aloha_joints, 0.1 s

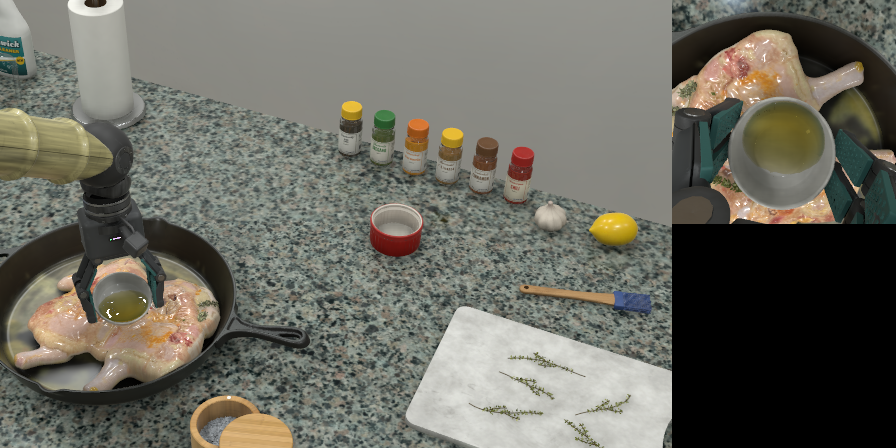R joints 123 -17 -42 96 -133 62 131, 730 -403 1013, -18 0 -98, 0 100 0, 83. Torso joints 702. Camera -349 -261 2041, 71 -31 -64, -37 -93 4
[2.140, -0.298, -0.731, 1.674, -2.329, 1.078, 2.280, 0.74, 0.702]

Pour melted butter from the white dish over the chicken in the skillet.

[2.174, -0.279, -0.694, 1.699, -2.338, 1.023, 2.281, 0.66, 0.701]
